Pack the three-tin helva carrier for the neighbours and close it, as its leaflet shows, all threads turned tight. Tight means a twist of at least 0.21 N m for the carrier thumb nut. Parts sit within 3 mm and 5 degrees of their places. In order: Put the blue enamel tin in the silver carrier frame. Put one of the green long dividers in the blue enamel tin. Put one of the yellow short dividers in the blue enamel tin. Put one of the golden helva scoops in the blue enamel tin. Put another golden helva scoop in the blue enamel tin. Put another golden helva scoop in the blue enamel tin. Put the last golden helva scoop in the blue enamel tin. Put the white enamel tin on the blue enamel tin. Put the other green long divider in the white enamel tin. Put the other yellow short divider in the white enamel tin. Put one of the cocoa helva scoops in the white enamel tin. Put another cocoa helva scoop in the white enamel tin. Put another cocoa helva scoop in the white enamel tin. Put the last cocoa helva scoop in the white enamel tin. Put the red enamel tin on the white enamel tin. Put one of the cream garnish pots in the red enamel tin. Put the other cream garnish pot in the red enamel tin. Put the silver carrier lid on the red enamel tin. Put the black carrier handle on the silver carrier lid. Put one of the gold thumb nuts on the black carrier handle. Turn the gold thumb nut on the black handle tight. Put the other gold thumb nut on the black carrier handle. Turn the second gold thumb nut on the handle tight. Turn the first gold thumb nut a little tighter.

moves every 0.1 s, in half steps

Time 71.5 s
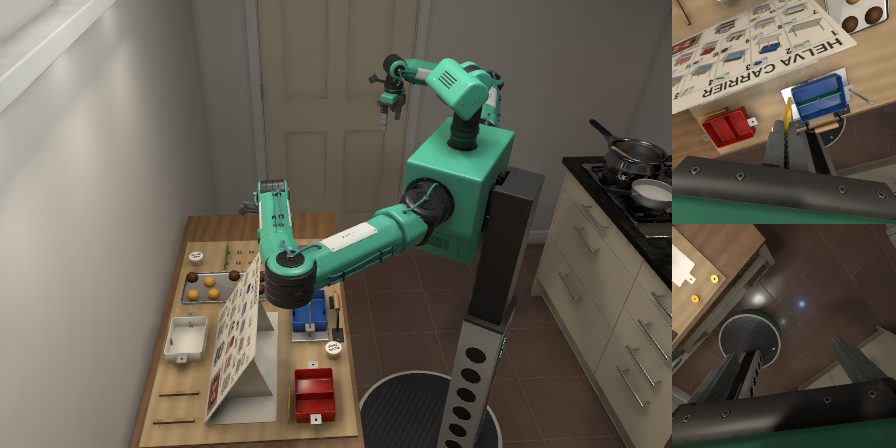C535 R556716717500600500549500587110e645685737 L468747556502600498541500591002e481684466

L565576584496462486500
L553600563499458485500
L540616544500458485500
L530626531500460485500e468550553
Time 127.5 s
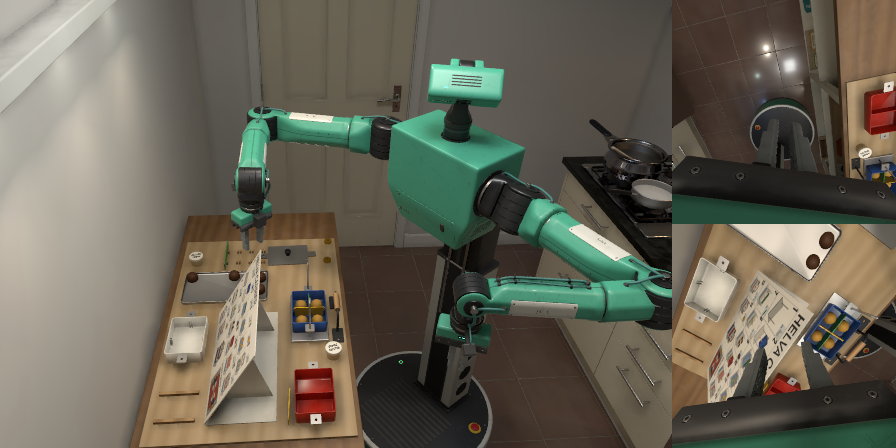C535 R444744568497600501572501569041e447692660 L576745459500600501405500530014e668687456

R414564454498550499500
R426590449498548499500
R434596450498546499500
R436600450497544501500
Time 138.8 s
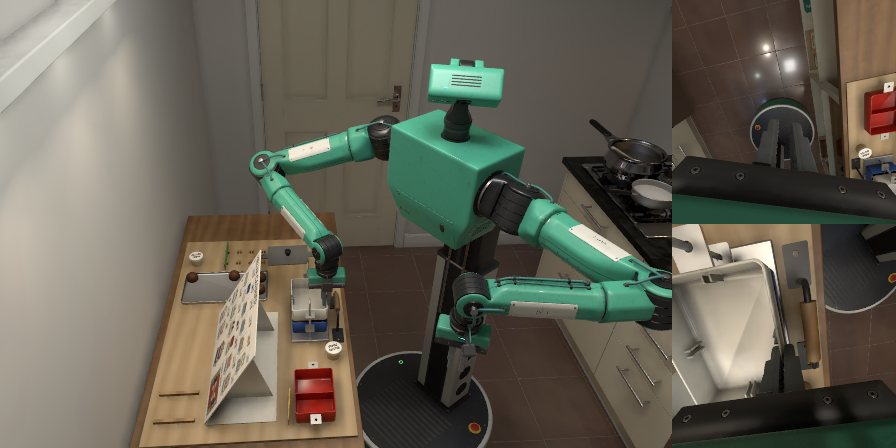C535 R500804572500600500600500508002e451725647 L576745459500600501405500530014e668687456

R499512502
R501506503
R501502503
hold
hold
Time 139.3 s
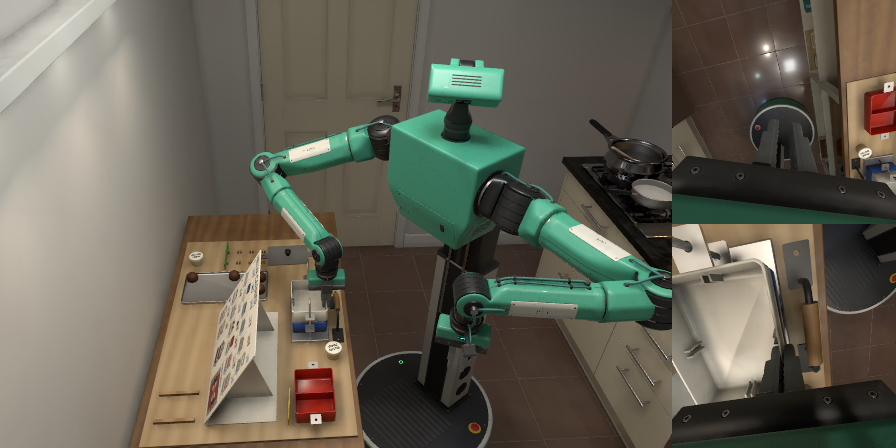C535 R500805572499600500600501508002e451726646 L576745459500600501405500530014e668687456

R499500502498500499511
hold
hold
hold
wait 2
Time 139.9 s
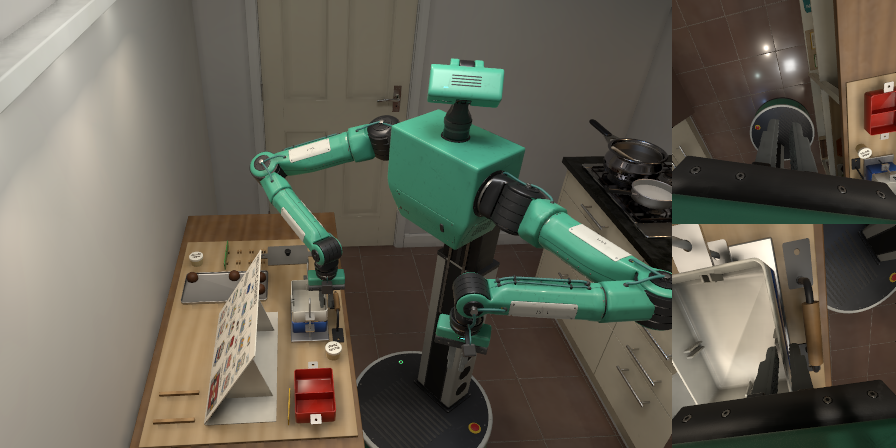C535 R500806572500600500600500508013e451726647 L576745459500600501405500530014e668687456

R501476503
R499450504
R487428513
R470422528
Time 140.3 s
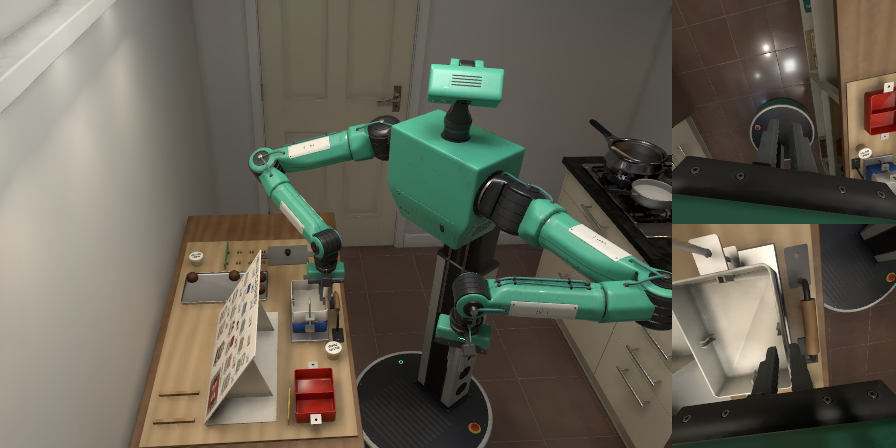C535 R499797572500600499600500508013e450721649 L576745459500600501405500530014e668687456

R443440553e494442578
R417468574
R405488587
R400496588
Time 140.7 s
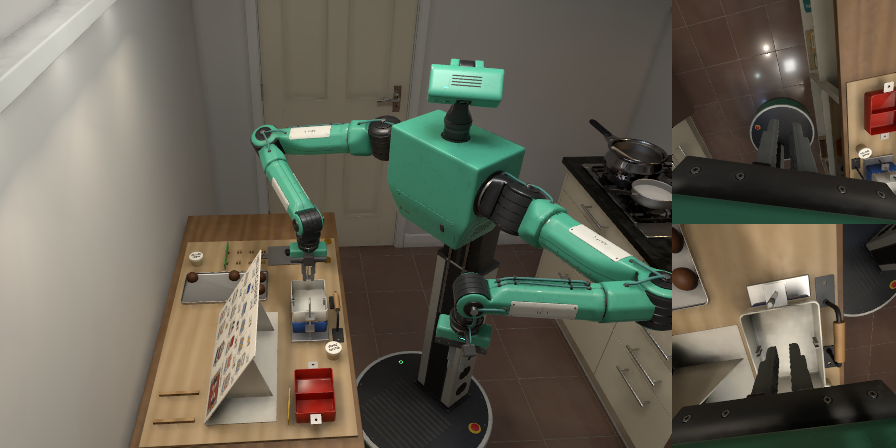C535 R483788586500600499600500508013e451710671 L576745459500600501405500530014e668687456

R403498587
R404498585
R404498583e537468581
R404500585
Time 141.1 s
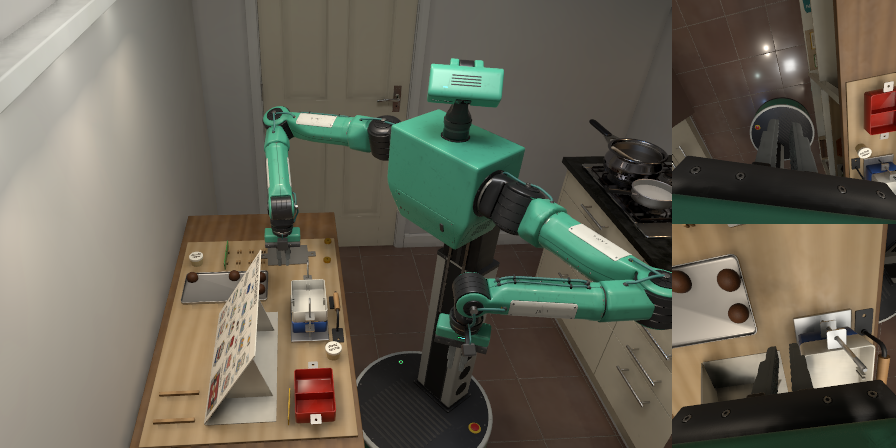C535 R462788604500600499600500508013e459704692 L576745459500600501405500530014e668687456

R404500585
R404500585
R404502585502500501500
R404506585
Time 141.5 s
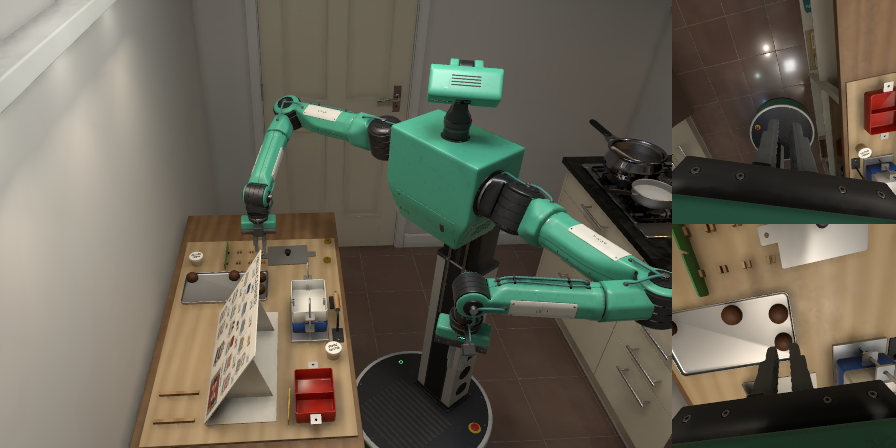C535 R441789622500600500600500508013e467700705 L575745459500600501405500530014e668687456

R404508583
R404512583
R406516583
R412520579
